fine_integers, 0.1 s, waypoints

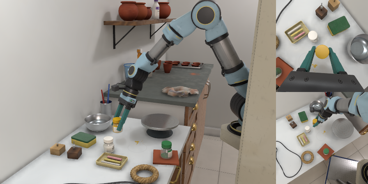R 618 -406 87, 43 3 -90, 6 -100 0, 45. Camera 972 568 549, -40 -87 -29, -91 42 1
61843,-40645,8743,-30463,-936,-6841,4521

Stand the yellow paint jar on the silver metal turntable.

61885,-40648,10685,-30448,-1009,-6812,3854
